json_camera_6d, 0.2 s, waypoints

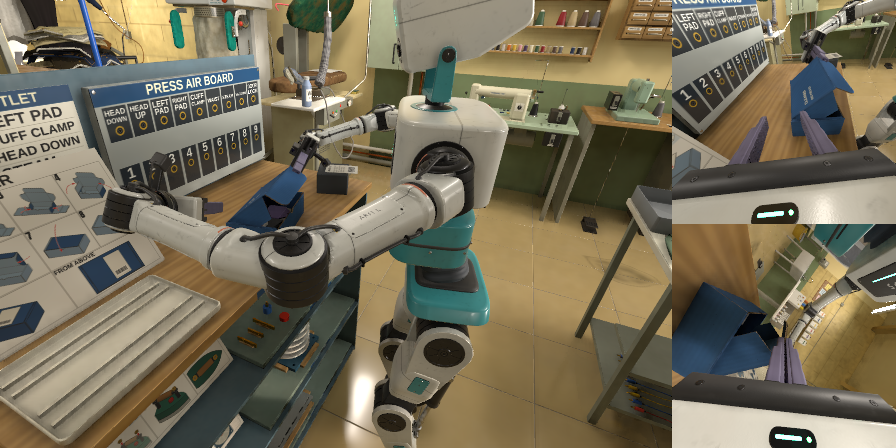R -118 -154 1040, -9 54 -84, 49 -71 -51, 2. L -304 -41 812, 9 -7 99, 99 8 -9, 60. Base. Camera 525, 3 -87 -49
{"right": {"position": [-0.118, -0.154, 1.040], "rotation": [0.869, 0.456, 0.195, 0.487, -0.711, -0.507], "gripper": 0.002}, "left": {"position": [-0.304, -0.041, 0.812], "rotation": [0.073, -0.994, -0.078, 0.993, 0.080, -0.086], "gripper": 0.060}, "base": [0.000, 0.000, 0.000]}

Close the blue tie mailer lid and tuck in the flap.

{"right": {"position": [-0.127, -0.171, 1.032], "rotation": [0.978, 0.207, 0.029, 0.193, -0.841, -0.505], "gripper": 0.000}, "left": {"position": [-0.304, -0.041, 0.812], "rotation": [0.073, -0.994, -0.078, 0.993, 0.080, -0.086], "gripper": 0.060}, "base": [0.000, 0.000, 0.000]}
